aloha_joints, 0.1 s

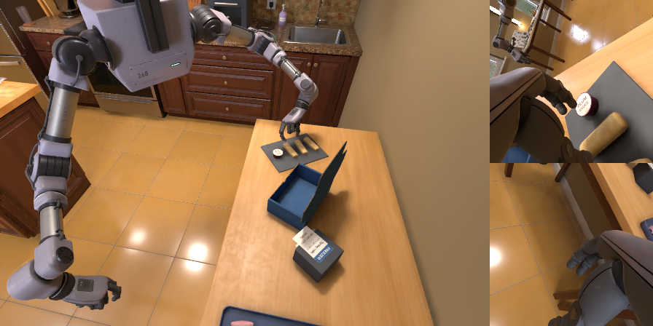R joints 12 37 73 61 -80 -86, 439 -502 30, 3 -22 -97, 32 92 -20, 70, tips 15 4 124, 24 89 125, 5 89 125, -11 40 66, -27 38 59. L joints -20 66 95 112 -67 -124, 331 460 93, 35 -14 -93, 25 97 -5, 61, tips 15 -9 124, 24 -85 126, 5 -85 125, -11 -40 66, -27 -38 60. Torso joints 644. Base. Camera 910 -321 858, -54 46 -71, 65 76 0
[-0.342, 1.151, 1.655, 1.955, -1.170, -2.168, 0.64, 0.015, -0.009, 0.124, 0.024, -0.085, 0.126, 0.005, -0.085, 0.125, -0.011, -0.040, 0.066, -0.027, -0.038, 0.060, 0.205, 0.649, 1.272, 1.063, -1.395, -1.503, 0.73, 0.015, 0.004, 0.124, 0.024, 0.089, 0.125, 0.005, 0.089, 0.125, -0.011, 0.040, 0.066, -0.027, 0.038, 0.059, 0.644, 0.000, 0.000, 0.000]

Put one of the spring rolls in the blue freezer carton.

[-0.364, 1.192, 1.675, 1.994, -1.143, -2.167, 0.64, 0.015, -0.008, 0.124, 0.024, -0.085, 0.126, 0.005, -0.085, 0.125, -0.011, -0.040, 0.066, -0.027, -0.038, 0.060, 0.197, 0.663, 1.303, 1.074, -1.406, -1.482, 0.73, 0.015, 0.004, 0.124, 0.024, 0.089, 0.125, 0.005, 0.089, 0.125, -0.011, 0.040, 0.066, -0.027, 0.038, 0.058, 0.620, 0.000, 0.000, 0.000]
